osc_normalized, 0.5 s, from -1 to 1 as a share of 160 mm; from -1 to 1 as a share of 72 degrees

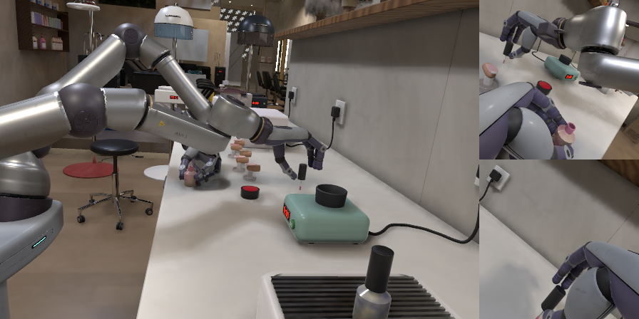R 717 290 58, 44 23 -87, 77 40 50, 41, tips 17 23 137, 25 80 138, 6 81 138, -15 81 134. L 451 222 23, -14 -88 -45, -99 16 0, 24, tips 17 -30 137, 24 -70 138, 6 -71 137, -11 -28 71. Camera 679 -611 303, -13 96 -26, 98 16 8

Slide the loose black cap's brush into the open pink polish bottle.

[0.003, 0.000, -0.035, 0.000, 0.000, 0.000, 0.22, 0.000, 0.000, 0.000, 0.000, 0.000, 0.000, 0.000, 0.000, 0.000, 0.000, 0.000, 0.000, 0.000, 0.000, 0.000, 0.000, 0.000, 0.000, 0.83, 0.000, 0.000, 0.000, 0.000, 0.000, 0.000, 0.000, 0.000, 0.000, 0.000, 0.000, 0.000]
